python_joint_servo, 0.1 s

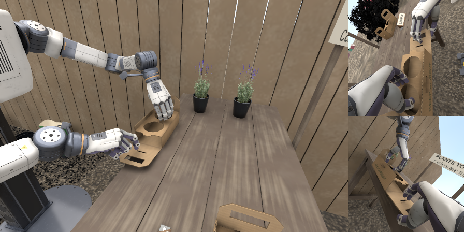R joints 51 37 -82 110 -6 -35 69, 542 20 846, 42 35 -84, 65 53 54, 47, tips 16 16 124, 24 78 125, 6 77 125, -10 40 66, -22 39 60. L joints 53 45 -49 97 63 -74 -19, 595 221 893, 9 25 -96, -58 80 15, 43, tips 15 -17 124, 20 -73 124, 4 -77 125, -12 -78 122, -28 -80 109. Torso joints 670. Base. Camera 793 -393 1241, -19 85 -48, 97 23 2
right.servo_j([0.883, 0.641, -1.437, 1.914, -0.112, -0.615, 1.206])
right.gripper.move(0.047)
right.move_thumb(0.016, 0.016, 0.124)
right.move_index(0.024, 0.078, 0.125)
right.move_middle(0.006, 0.077, 0.125)
right.move_ring(-0.010, 0.040, 0.066)
right.move_little(-0.022, 0.039, 0.060)
left.servo_j([0.925, 0.777, -0.863, 1.692, 1.093, -1.295, -0.338])
left.gripper.move(0.043)
left.move_thumb(0.015, -0.017, 0.124)
left.move_index(0.020, -0.073, 0.124)
left.move_middle(0.004, -0.077, 0.125)
left.move_ring(-0.012, -0.078, 0.122)
left.move_little(-0.028, -0.080, 0.109)
torso.move(0.670)
base.move(0.000, 0.000, 0.000)

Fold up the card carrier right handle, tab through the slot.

right.servo_j([1.008, 0.627, -1.451, 1.967, 0.034, -0.697, 1.164])
right.gripper.move(0.046)
right.move_thumb(0.015, 0.016, 0.124)
right.move_index(0.023, 0.077, 0.126)
right.move_little(-0.021, 0.039, 0.060)
left.servo_j([0.919, 0.774, -0.873, 1.674, 1.089, -1.296, -0.348])
left.gripper.move(0.046)
left.move_index(0.022, -0.078, 0.125)
left.move_little(-0.027, -0.080, 0.110)
